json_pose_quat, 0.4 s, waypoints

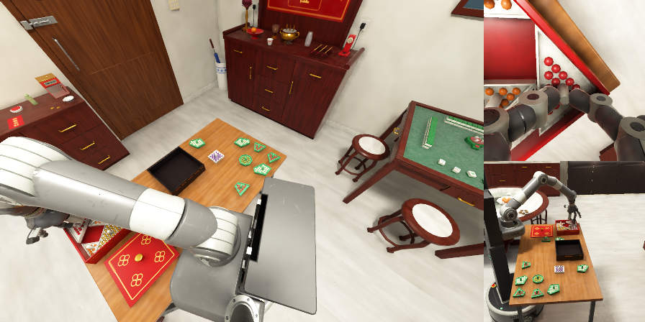R 732 76 74, 11 3 -99, 92 37 12, 7, tips 0 -16 175, 30 94 177, 0 14 177, -30 94 177. Base. Head -76 53. Camera -42 85 812, 15 -58 -80, -97 -25 0
{"arm": {"position": [0.732, 0.076, 0.074], "rotation": [0.037, 0.557, 0.828, 0.046], "gripper": 0.007, "thumb": [0.000, -0.016, 0.175], "index": [0.030, 0.094, 0.177], "middle": [0.000, 0.014, 0.177], "ring": [-0.030, 0.094, 0.177]}, "base": [0.000, 0.000, 0.000], "head": [-1.321, 0.929]}

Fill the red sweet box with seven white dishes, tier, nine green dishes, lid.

{"arm": {"position": [0.732, 0.076, 0.058], "rotation": [0.038, 0.557, 0.828, 0.046], "gripper": 0.000, "thumb": [0.000, -0.006, 0.171], "middle": [0.000, -0.002, 0.170]}}
